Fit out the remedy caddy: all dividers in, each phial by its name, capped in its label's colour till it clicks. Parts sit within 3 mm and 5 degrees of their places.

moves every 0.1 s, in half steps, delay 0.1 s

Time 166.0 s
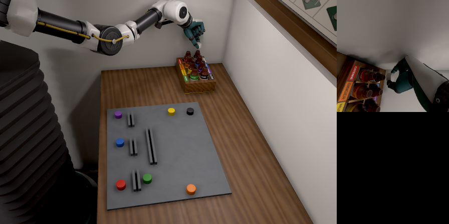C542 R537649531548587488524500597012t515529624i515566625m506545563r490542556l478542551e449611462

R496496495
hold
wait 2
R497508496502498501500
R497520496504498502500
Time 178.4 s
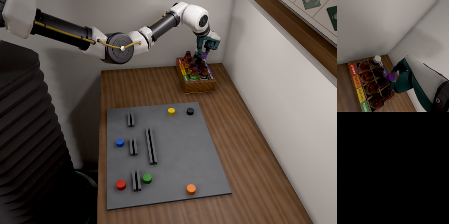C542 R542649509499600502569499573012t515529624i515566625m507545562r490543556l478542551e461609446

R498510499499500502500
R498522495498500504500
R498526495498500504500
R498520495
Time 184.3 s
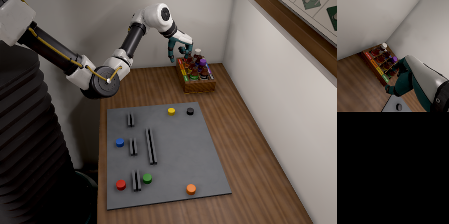C542 R517646495502600496587500549031t515515624i515579626m506544574r490540566l479539559e451626422

B504496444
B504495434
B505494426
B505494424
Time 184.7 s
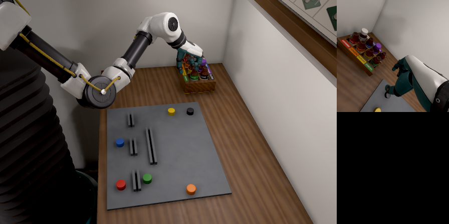C542 R526646470502600496593500535031t515515624i515579626m506544574r490540566l479539559e450626409

B505495423
B504495424
R496494501500500500500 B504495430
B504495438
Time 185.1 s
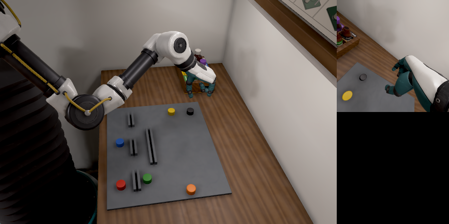C542 R533646433501600496599500514031t515515624i515579626m506544574r490540566l479539559e445626389

B504496450
R498498502 B503497463
B502499478
hold
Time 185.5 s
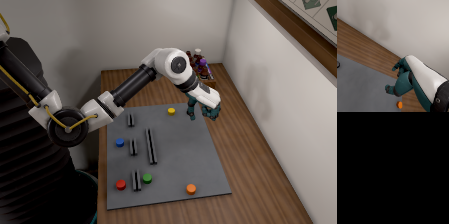C542 R532646406500600496600500499031t515515624i515579626m506544574r490540566l479539559e440626376

hold
hold
hold
hold
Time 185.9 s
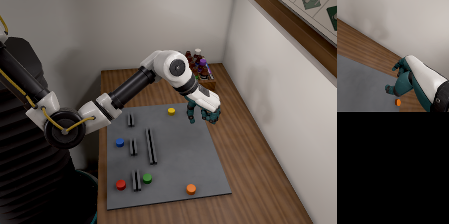C542 R532646404500600496600500498031t515515624i515579626m506544574r490540566l479539559e439626376

R487504491500508500500
R473512484498516500500
R454522473496524500500
R443526464496530500500
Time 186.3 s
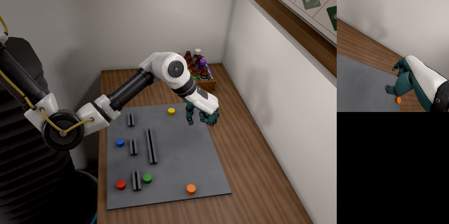C542 R530647403500600496600500493031t515515624i515579626m506544574r490540566l479539559e437627374

R437532456494536500500
R437534454494538500500
R435536457494540502500
R435536455494540504500
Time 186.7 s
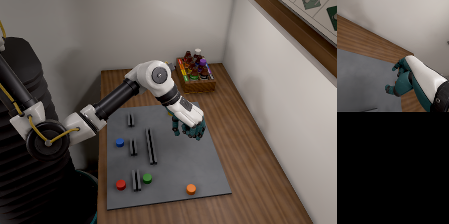C542 R519654395498600493596499471031t515515624i515579626m506544574r490540566l479539559e429630367

R435538455494540504500
R437536454496538502500
R435536457496538502500
R435536455494538504500
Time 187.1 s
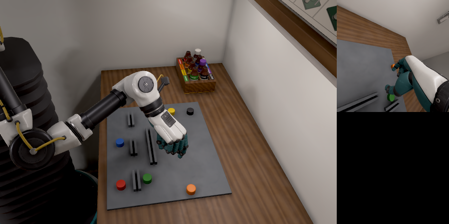C542 R506661385494599491585500447031t515515624i515579626m506544574r490540566l479539559e420631362

R441534458494536504500
R447530464496532504500
R460522473498526504500
R473514482498518502500
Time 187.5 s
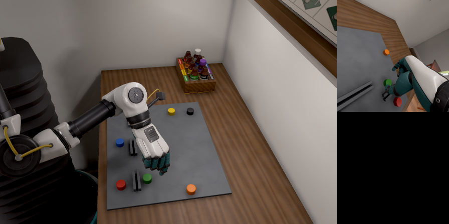C542 R494668377490599490569500428031t515515624i515579626m506544574r490540566l479539559e414631357

R485504491
hold
R500496502
hold
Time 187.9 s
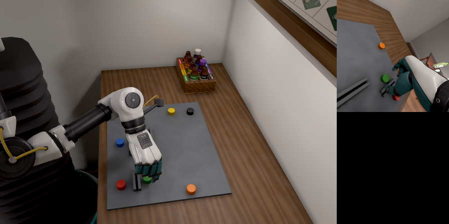C542 R490671374488599490563500422031t515515624i515579626m506544574r490540566l479539559e412631355

hold
hold
hold
R502498504
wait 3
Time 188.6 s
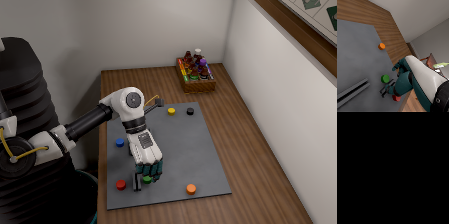C542 R491671374488599490563500422031t515515624i515579626m506544574r490540566l479539559e412631356

R498516502t500504500i500495500
R498534502500500502500
R498540504i500494500
R500528504t500504500i500494499
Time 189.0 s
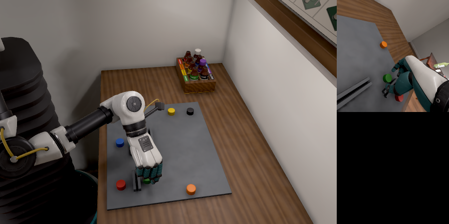C542 R491675374487599490563500422026t515518624i515575626m506544574r490540566l479539559e411632357

R498516502i500494499
Rt500504500i500495500
Rt500504500
R500496502t500504500i500496500
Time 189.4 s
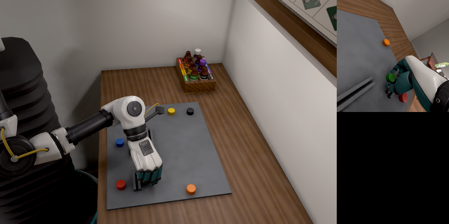C542 R491678374487599490563500422019t515522624i515568625m506544574r490540566l479539559e410634359

Rt500504500i500495500
Rt500504500i500495500
Rt500499500i500499500
Rt500505499i500495498m500500499
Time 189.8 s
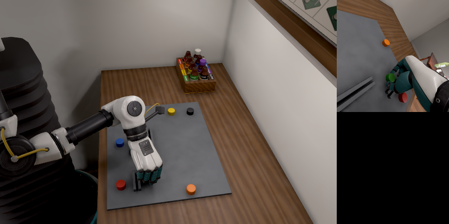C542 R491678374487599490563500422014t515525625i515565626m506544574r490540566l479539559e410634359

Rt501511498i501490497m500500497r500500497l501500498
Rt501515496i502487496
Rm500500497r500500497l501500497
R500488506500498500500t501515496i502486496m500500497r500500497
